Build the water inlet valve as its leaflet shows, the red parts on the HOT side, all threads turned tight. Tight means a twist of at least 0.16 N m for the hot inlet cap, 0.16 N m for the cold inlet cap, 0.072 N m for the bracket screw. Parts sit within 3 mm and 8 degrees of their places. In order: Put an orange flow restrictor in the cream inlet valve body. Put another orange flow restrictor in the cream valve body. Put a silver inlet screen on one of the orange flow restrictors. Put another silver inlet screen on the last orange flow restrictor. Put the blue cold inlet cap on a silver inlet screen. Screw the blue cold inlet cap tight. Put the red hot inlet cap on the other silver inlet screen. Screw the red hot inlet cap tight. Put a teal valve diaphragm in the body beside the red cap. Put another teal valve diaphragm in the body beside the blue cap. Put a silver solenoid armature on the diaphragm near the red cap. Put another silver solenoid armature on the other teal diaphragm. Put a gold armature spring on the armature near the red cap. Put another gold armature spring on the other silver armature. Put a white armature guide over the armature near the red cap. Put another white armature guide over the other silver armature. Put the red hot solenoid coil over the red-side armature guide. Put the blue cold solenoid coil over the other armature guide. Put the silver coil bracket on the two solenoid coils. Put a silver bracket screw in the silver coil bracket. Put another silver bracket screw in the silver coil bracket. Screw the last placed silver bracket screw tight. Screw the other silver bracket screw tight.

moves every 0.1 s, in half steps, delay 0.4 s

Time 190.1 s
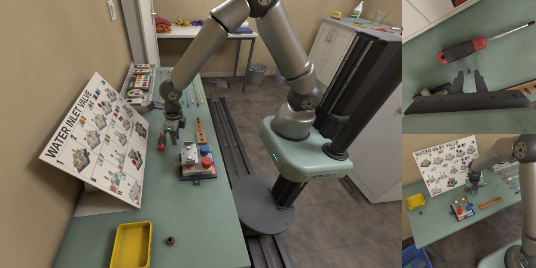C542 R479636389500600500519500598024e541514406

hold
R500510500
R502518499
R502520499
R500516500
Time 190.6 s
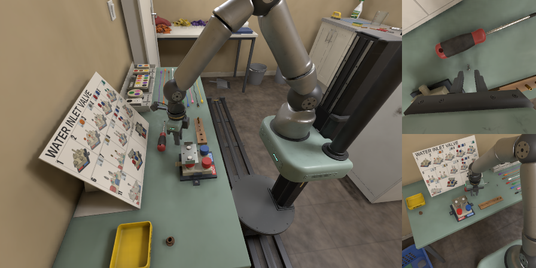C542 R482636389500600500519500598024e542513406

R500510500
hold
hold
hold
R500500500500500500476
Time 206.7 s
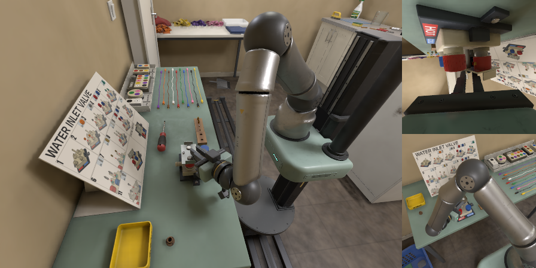C542 R499618361441521578420500440014e539529362

R502502496486472429500
R503504497485466430500e522456588
R502504499481462433500
R500504500478458435500
R499502498476452439500
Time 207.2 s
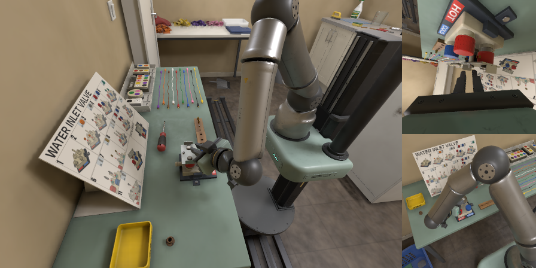C542 R499616361447548569433525431014e544517376

R499502498475450443500
R500504500472450450500e492504586
R500504500472452459500
R500504500472458466500
R500504500476464473500
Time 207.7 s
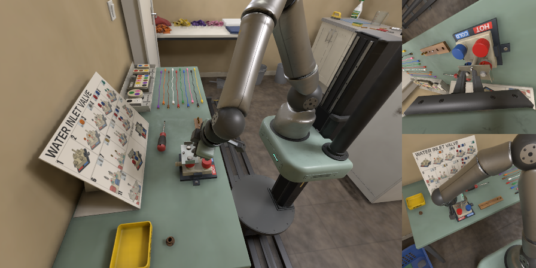C542 R499617360466583543480539410014e550508398

R501504502481472480500
R501506502487482487500
R500508500492488493500
hold
hold
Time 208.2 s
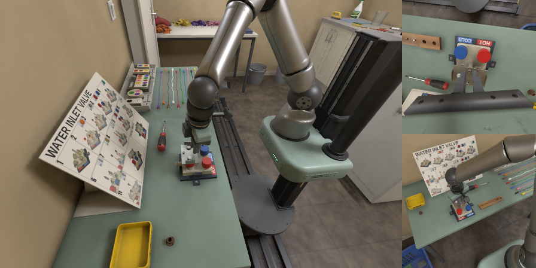C542 R499617360494600507536509407014e546511420

hold
R500508500
R500514500
R500510500
hold
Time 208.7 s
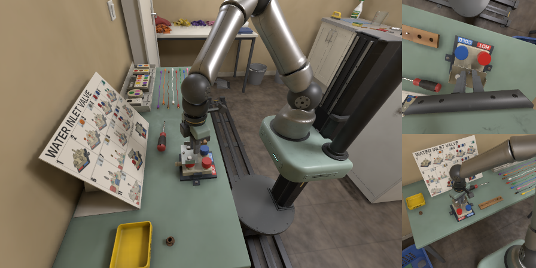C542 R499619360500600500545500411014e543515426

hold
R500500500500500500486
hold
hold
hold
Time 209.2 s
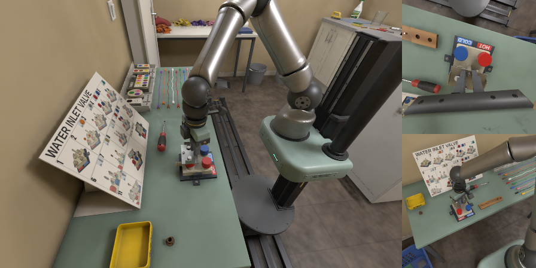C542 R500620360500600500545500411014e542516425

R500500500500508500500
R500500500500548500500
R500500500500590500500
R500502500500610500500
R500502500500612500500
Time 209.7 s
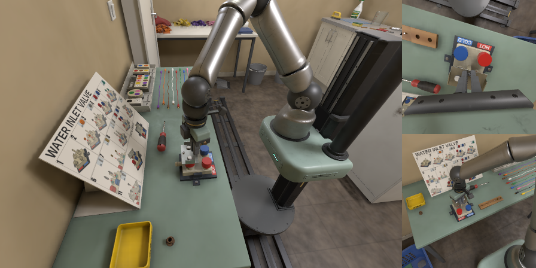C542 R500620360500600500544500410007e542516425

R500502500502612499500
R500502500502614499500
R500502500500614500500
R500502500500612500500
R500502500500612500500
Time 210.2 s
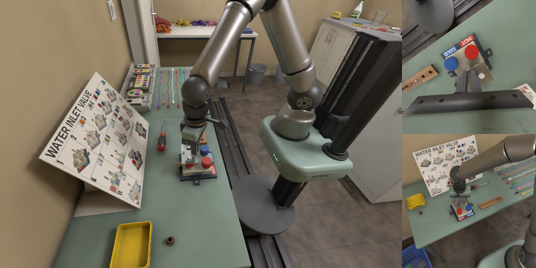C542 R500620360500600500458500409007e548510417

R500502500502612499500
R500502500502612499500e510494477
R500502500500612500500
R500502500500612500500
R500502500500614500500
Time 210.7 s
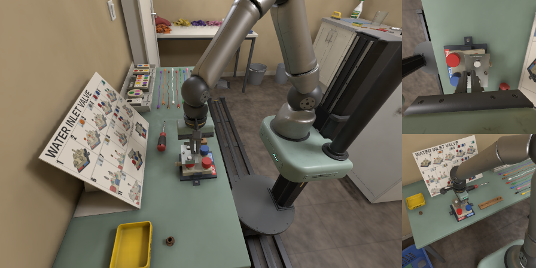C542 R500620360500600500400500495007e553505407

R500502500500614500500
R500502500500612500500
R500502500500612500500
R500502500500614500500
R500502500500612500500
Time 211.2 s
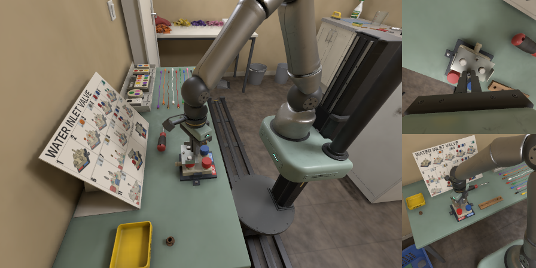C542 R499620360500600500449500586007e557503399

R500500500500612500500
R500500500500612500500
R500502500500614500500
R500502500500614500500
R500500500500612500500
